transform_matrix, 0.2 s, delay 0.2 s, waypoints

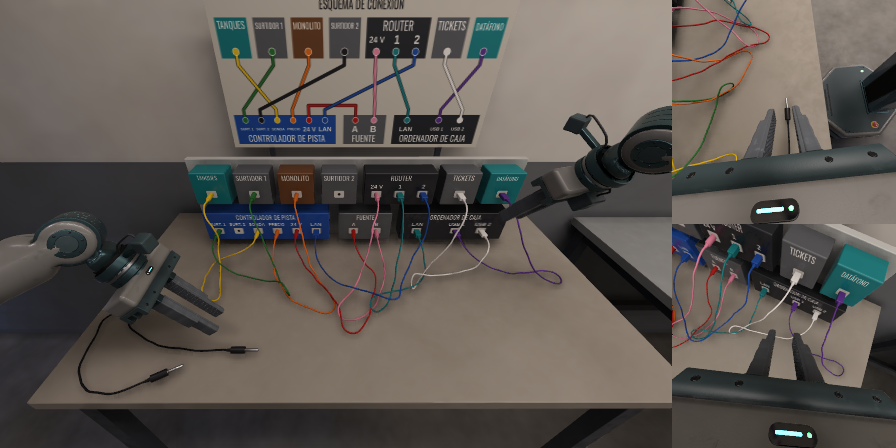R 646 -389 248, 55 17 -82, 30 -95 0, 30. L 473 240 116, 4 -57 -82, -100 -7 0, 30. Base. Head 0 36. Camera 140 0 589, 81 0 -59, 0 -100 0
right matrix: 0.783 0.298 0.546 0.646 0.242 -0.955 0.173 -0.389 0.573 -0.004 -0.820 0.248; gripper: 0.030
left matrix: 0.057 -0.998 0.037 0.473 -0.819 -0.068 -0.570 0.240 0.571 0.002 -0.821 0.116; gripper: 0.030
base: 0.000 0.000 0.000
head: -0.002 0.628

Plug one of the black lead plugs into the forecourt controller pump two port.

right matrix: 0.742 0.428 0.516 0.560 0.349 -0.904 0.248 -0.495 0.572 -0.004 -0.820 0.245
left matrix: -0.021 -1.000 -0.018 0.471 -0.821 0.028 -0.570 0.217 0.571 0.003 -0.821 0.069
